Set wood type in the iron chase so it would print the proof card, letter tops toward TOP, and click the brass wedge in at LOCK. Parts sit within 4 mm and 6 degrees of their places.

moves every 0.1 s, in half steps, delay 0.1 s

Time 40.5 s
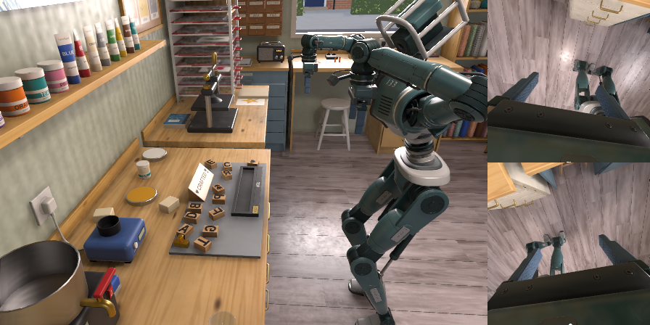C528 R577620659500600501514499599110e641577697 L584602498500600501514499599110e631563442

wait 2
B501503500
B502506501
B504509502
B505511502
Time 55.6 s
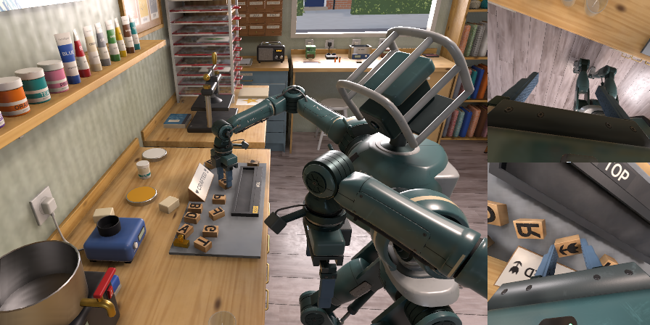C528 R481669533499600500561501421044e548600567 L531622368500600501501499600110e585583319

R543444547500454500500
R564462572499434499500
R577486585500420497500
R575500583501420499500
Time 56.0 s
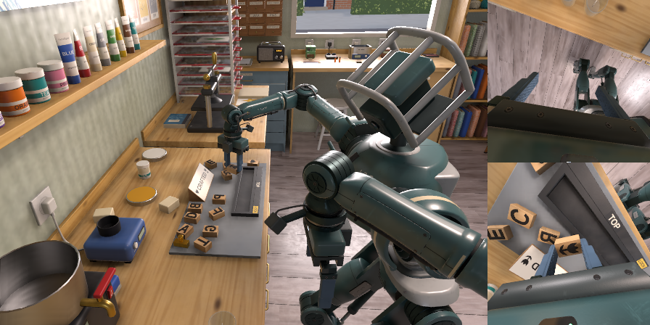C528 R494661547500600500590500456044e564604575 L531622368500600501501499600110e585583319

R565502570501430499500
R542506546501454499500
R519512523500478500500
R507510507
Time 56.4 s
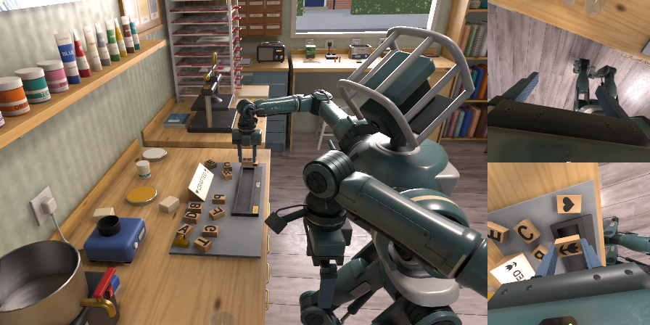C528 R503662558500600500600500490044e576611579 L531622368500600501501499600110e585583319

hold
hold
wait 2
R500512503
R500524506
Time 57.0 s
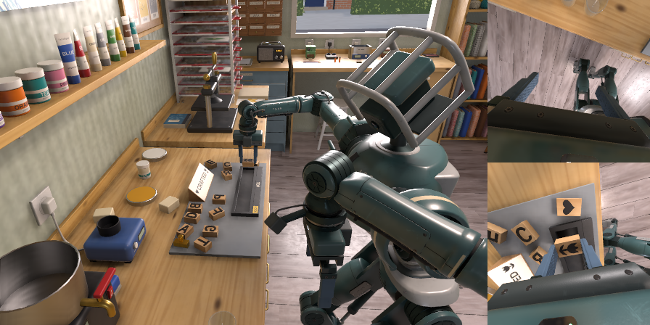C528 R503663558500600500600500490044e576611579 L531622368500600501501499600110e585583319

R500532506
R500530503
R500522503
R500514503
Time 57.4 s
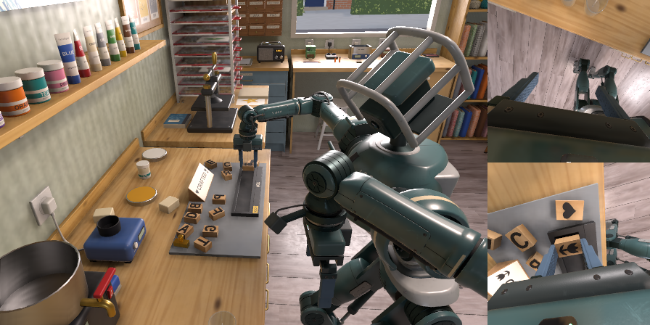C528 R503669559500600500600500490044e576612580 L531622368500600501501499600110e585583319

R501510504
R501506504
R500502503501500499500
hold
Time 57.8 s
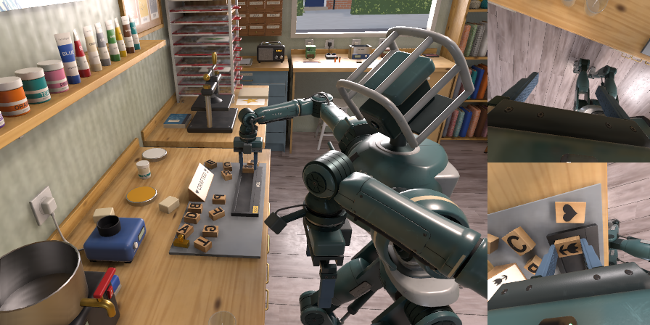C528 R503671560500600500600500491044e576612580 L531622368500600501501499600110e585583319

hold
R500502503500500500514
hold
R500500500
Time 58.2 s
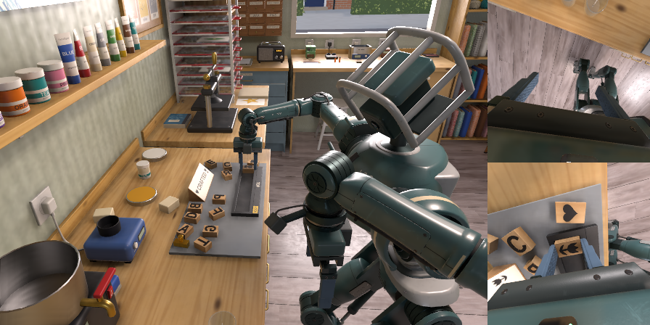C528 R503671560500600500600500491053e576612580 L531622368500600501501499600110e585583319

hold
R499488499
R499470499
R490458484500502500500
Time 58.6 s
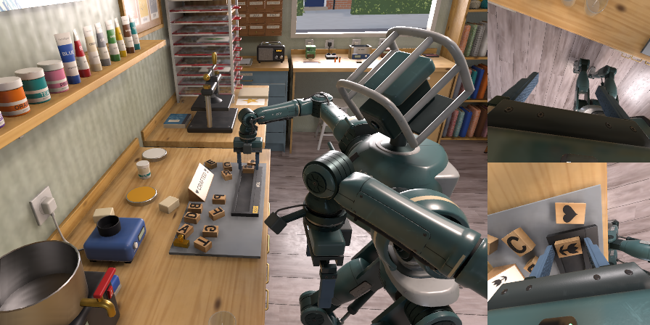C528 R503669560500600500600500491058e576612579 L531622368500600501501499600110e585583319

R477458461500504500500
R459470434500506500500
R442486409500508500500
R434498394500510500500
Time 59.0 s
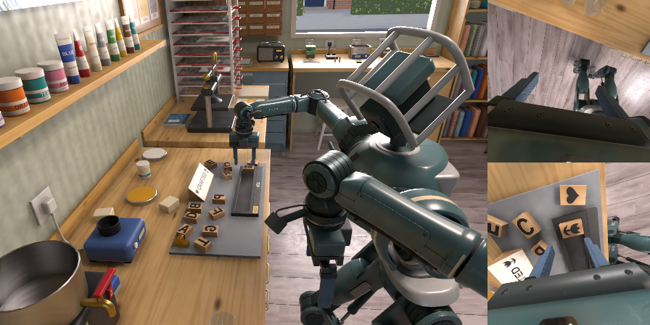C528 R497662550500600500599500487058e565606576 L531622368500600501501499600110e585583319

R428500389500510500500e399460448
R428500389500510500500e401464438
R430500390500510500500e405474431
R431500389499510501500e409482424
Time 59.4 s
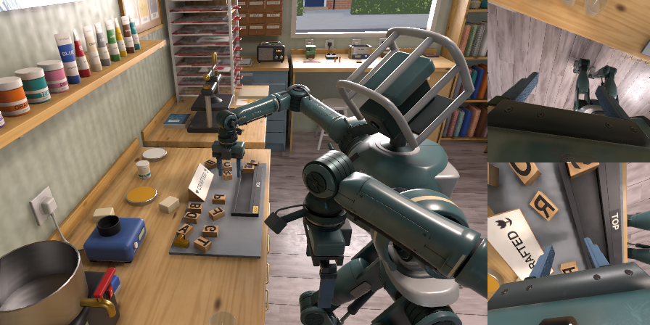C528 R482662526501600501598500480058e543599563 L531622368500600501501499600110e585583319

R431500389499510501500e415486415
R430500390499510501500
R428500389500508503500
R432500396501508501500
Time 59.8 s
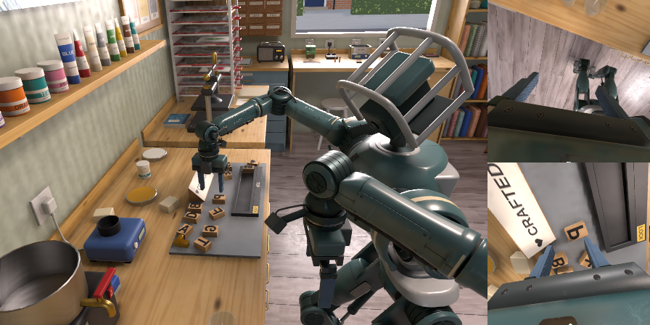C528 R467662502501600500596499473058e526598543 L531622368500600501501499600110e585583319

R442502409500508500500
R457506433499506501500
R478516466
R492516489
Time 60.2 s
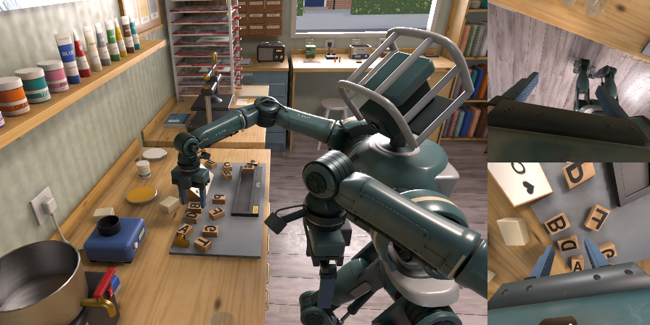C528 R457663484501600500595499468058e517600527 L531622368500600501501499600110e585583319

hold
hold
hold
hold
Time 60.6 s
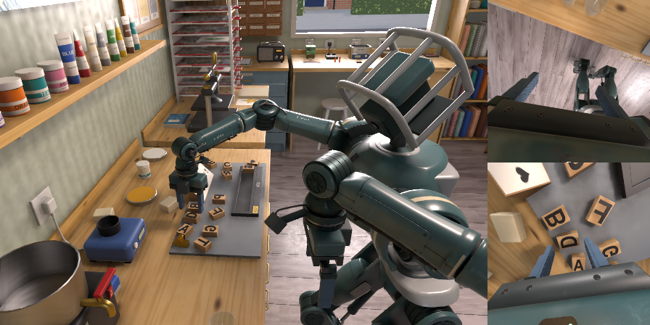C528 R456665483500600500595500468058e517601527 L531622368500600501501499600110e585583319

hold
R500512500
R499524499
R499534499
R500536500
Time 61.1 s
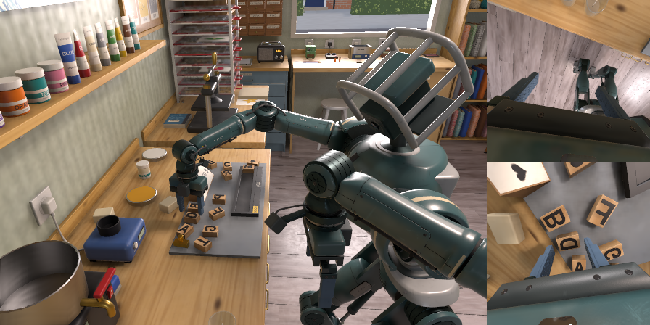C528 R456669483500600500595500468058e517603527 L531622368500600501501499600110e585583319

R500526500
R499512501500500500475
R500504500
hold
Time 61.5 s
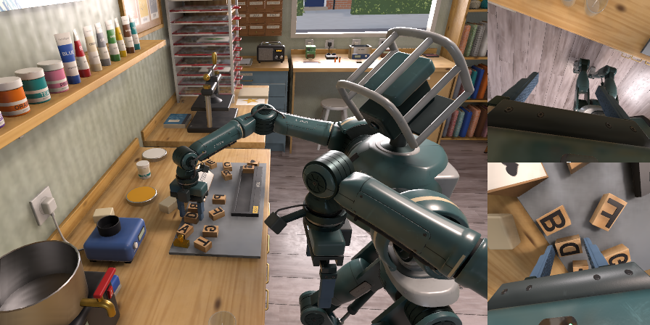C528 R456673483500600500595500468047e516605527 L531622368500600501501499600110e585583319

hold
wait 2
R500498500
R500484500
R503464503
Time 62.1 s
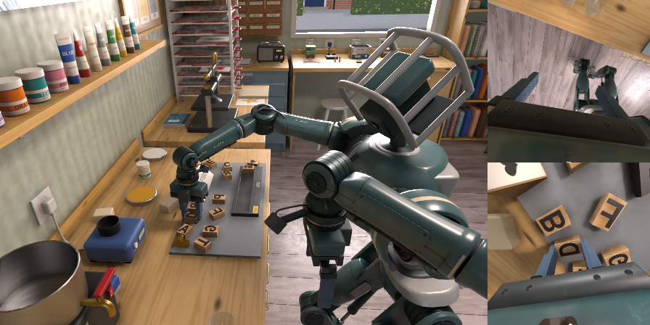C528 R456672483500600500595500468044e516604527 L531622368500600501501499600110e585583319

R512446519500498500500
R525442537500496500500e525458540
R544460563500494500500e539464568
R560484584500492500500
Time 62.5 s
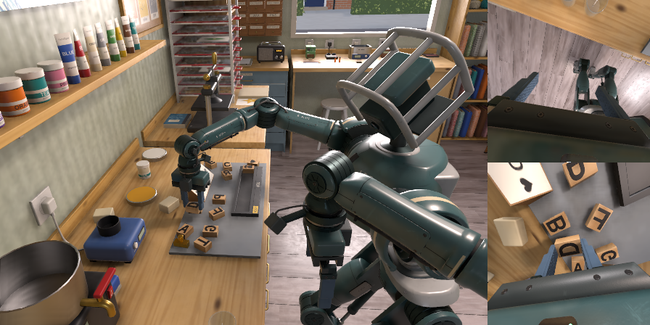C528 R460661489500600500595500470044e522597536 L531622368500600501501499600110e585583319

R568498599499490499500
R571502601500490497500
R573502602501490499500
R573500602501490499500
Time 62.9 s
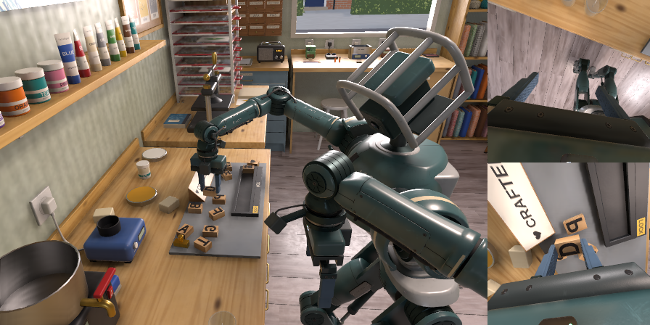C528 R474661510500600500597500477044e537597557 L531622368500600501501499600110e585583319

R572500603501490499500
R571502601501490499500
R571502601500490500500e597524559
R571500601499490499500
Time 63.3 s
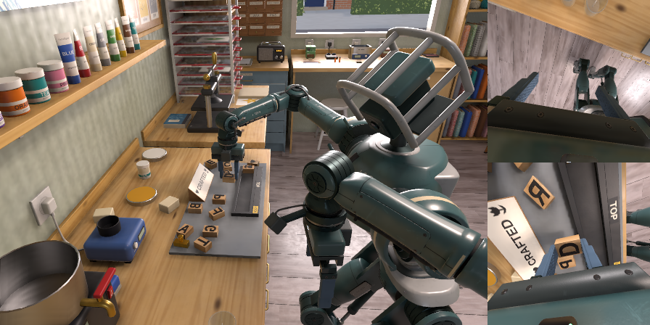C528 R489661532499600500599501484044e557602572 L531622368500600501501499600110e585583319

R564500589500492497500
R551504573501494499500
R530508546
R514514523501498499500
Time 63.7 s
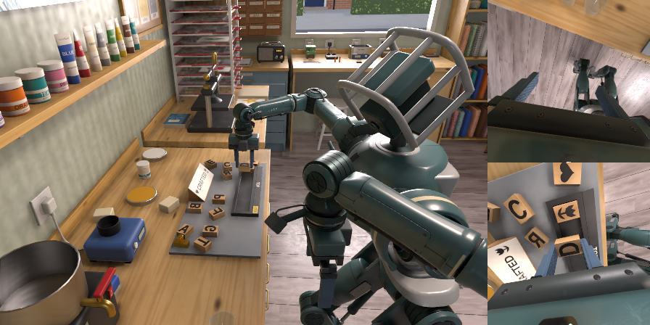C528 R502661549500600500599500490044e572609578 L531622368500600501501499600110e585583319

hold
R500504500
hold
hold
